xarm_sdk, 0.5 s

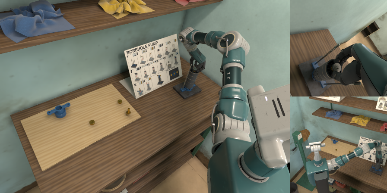R 126 -730 187, 0 -1 -100, -98 19 -1, 19, tips 13 30 124, 24 64 125, 6 64 124, -10 40 61, -20 39 55. Base. Camera 340 259 886, 4 -69 -72, -98 -18 12
arm.set_servo_cartesian([125.7, -729.7, 187.2, -179.6, -0.4, -101.0])
arm.set_gripper_position(166)
arm.move_thumb(12.8, 30.4, 123.6)
arm.move_index(23.9, 63.8, 124.8)
arm.move_middle(6.3, 64.4, 124.3)
arm.move_ring(-9.5, 39.8, 60.6)
arm.move_little(-20.5, 39.2, 55.0)
base.move(0.0, 0.0, 0.0)

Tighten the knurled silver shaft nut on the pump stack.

arm.set_servo_cartesian([124.3, -729.9, 186.2, -179.9, 0.1, -109.3])
arm.set_gripper_position(196)
arm.move_thumb(12.7, 29.2, 123.8)
arm.move_index(23.5, 65.2, 124.9)
arm.move_middle(6.4, 65.9, 124.4)
arm.move_ring(-9.5, 39.8, 61.3)
arm.move_little(-20.6, 39.3, 55.7)
base.move(-0.1, -0.1, 0.0)
